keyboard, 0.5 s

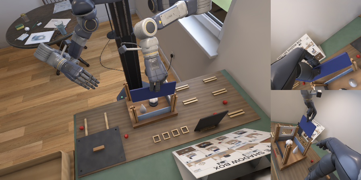R -291 552 481, 41 91 -2, 72 -34 -60, 96, tips 15 -12 123, 21 106 124, 4 106 125, -13 107 122, -28 104 102. L 13 527 394, 0 100 0, -27 0 96, 0, tips 15 -39 125, 24 -53 126, 7 -56 126, -10 -43 56, -22 -42 51. Base. Camera 1708, -10 80 59, 99 12 0

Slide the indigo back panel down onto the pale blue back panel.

L> d1 f3 k2 q3
